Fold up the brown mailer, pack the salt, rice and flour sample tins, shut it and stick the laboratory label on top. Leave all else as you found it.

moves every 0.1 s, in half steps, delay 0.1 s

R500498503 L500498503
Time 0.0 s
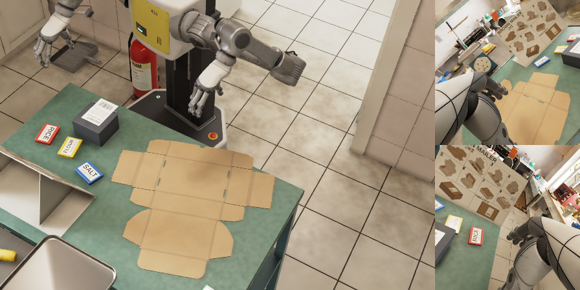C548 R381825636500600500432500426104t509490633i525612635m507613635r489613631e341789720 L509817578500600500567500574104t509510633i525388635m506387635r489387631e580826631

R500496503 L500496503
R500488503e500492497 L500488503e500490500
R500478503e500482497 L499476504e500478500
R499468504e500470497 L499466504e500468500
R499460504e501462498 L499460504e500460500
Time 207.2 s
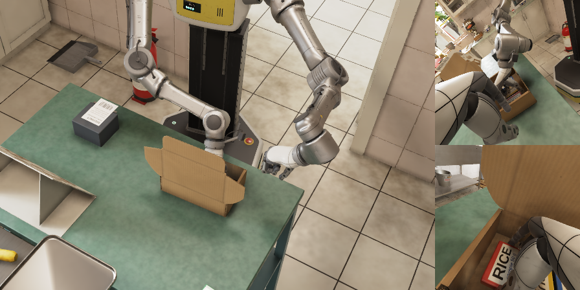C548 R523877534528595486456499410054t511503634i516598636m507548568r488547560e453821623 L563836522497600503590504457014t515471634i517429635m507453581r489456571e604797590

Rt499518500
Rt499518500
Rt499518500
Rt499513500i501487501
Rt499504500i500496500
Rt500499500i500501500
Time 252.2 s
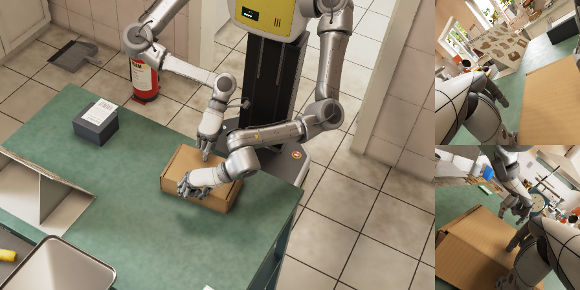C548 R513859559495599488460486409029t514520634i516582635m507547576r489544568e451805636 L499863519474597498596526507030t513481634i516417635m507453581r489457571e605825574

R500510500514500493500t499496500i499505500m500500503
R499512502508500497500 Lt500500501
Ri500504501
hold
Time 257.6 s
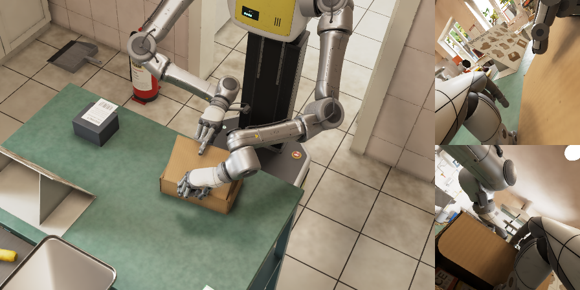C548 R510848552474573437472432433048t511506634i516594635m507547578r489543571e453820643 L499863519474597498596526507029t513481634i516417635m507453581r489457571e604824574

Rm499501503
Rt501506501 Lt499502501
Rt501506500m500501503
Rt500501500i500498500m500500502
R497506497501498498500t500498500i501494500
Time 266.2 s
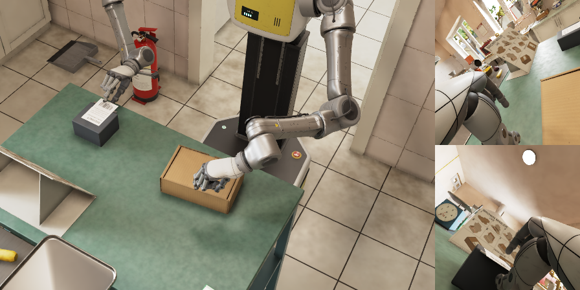C548 R423861618459557429471418450025t514522634i516579636m507547580r489543571e418801728 L511845513474597497596526512030t513481634i516417635m507453581r489457571e616818570

Rt500502500i500497500r500500501
Ri500502501r500500501 L503496503
Ri500501500
Ri500498500 Lt500499500i500501500
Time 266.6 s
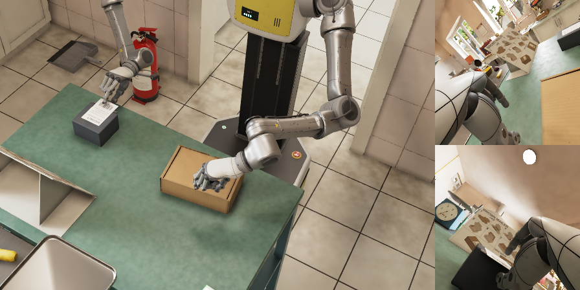C548 R423861618459557429471418450022t514524634i517576636m507547580r489543572e418801727 L511844513474597496596526512030t513481634i516417635m507453581r489457571e616818570

Rt501504500i500495500 Lt501495500i500505500
Lt501492500i500508500
Rt501504500i500495500 Lt502490500i500510500
Rt501503501i500495500 Lt500497500i500502500m500500499
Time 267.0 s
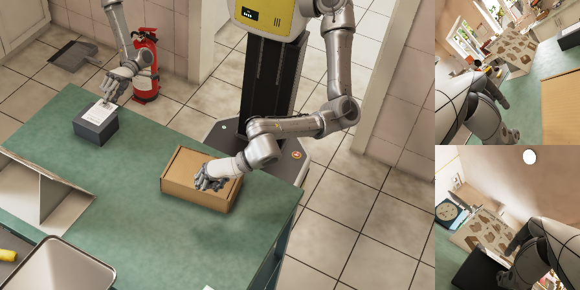C548 R423862618459558429471418450016t515527634i517572636m507547580r489543572e418801727 L512844513474597497596526512021t514476634i516423635m507453581r489457571e616818570

Rt501503501i500495500 Lt500493499i501507499m500500497r500500498
Rt501504500i500494500 Lt500499500i500501500m499500500r500500501
Rt501506500i500494500 Lt500501500i500499500r500500501
Rt501506500i500494500 Lt500496499i500503499m500500501r501500500
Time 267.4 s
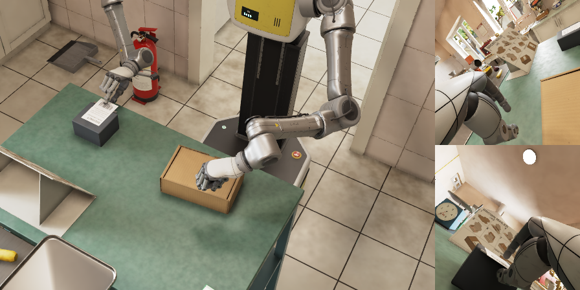C548 R423862618459558429471418450009t515531634i517566636m507547580r489543572e418801727 L511844513474597497596526512013t515470634i517428635m507453579r489457571e616818570

Ri501494500 Lt500499500i499500500r501500500
Rt501505500i501494500 Li500499500
Rt501505500i501494500 Lt500496499i500503499m500500499r500500499
Rt501505500 Lt501489498i502510498m500500496r499500497
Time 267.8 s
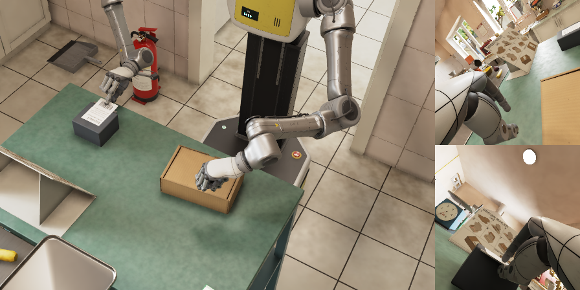C548 R423862618459558429471418450000t516538635i518559636m507547580r489543572e418801727 L511844513474597497596526512013t515470634i517427635m507453580r490457571e616818570

Rt501505500i500498500 Lt501487496i502512497
Rt500504498i500495498 Lt500491497i501509498m500500497r500500497
Rt501508497i502489496m500500498r500501497 Lt498509502i498493502m500500504r500500503
Rt501513495i503484494m500500496r500500497 Li498491503m500500502
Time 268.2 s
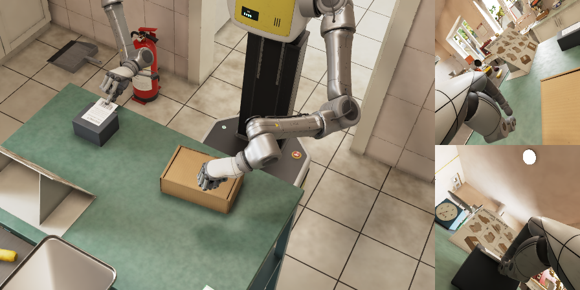C548 R423861618459557429471418450000t517540635i518556636m507547580r489543572e418801727 L512844513474597497596526512000t518457631i518439632m507453576r489457568e616818570

Rt501515495r500500497 Li498492503m500500502
Rt501516495i502488495m500500497r500500497 Lm500500502
Rt501515495m500500497r500500497
R504498501t501512496i502485494m500500497r500500497
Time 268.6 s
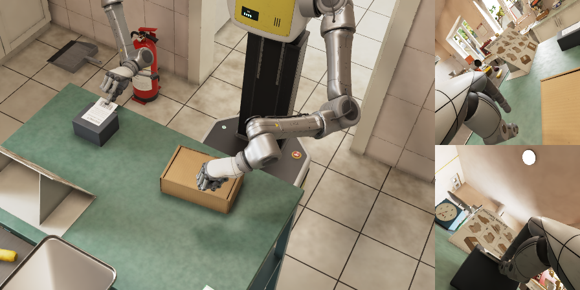C548 R423861618459557429472418450000t517543634i519556636m507548576r489544567e418801727 L512844513474597497596526512012t515469634i516429636m507453579r489457571e616818570

R504478501t500511496m500500497r500500497 L503498503500504497500
R505452504t500510496m500500497r500501497 L505498504500508494500
R506422505t501511496m500500497r500501497 L506496505500510494500
R509402502t500511496m500500497r500501497 L508496507500512494500
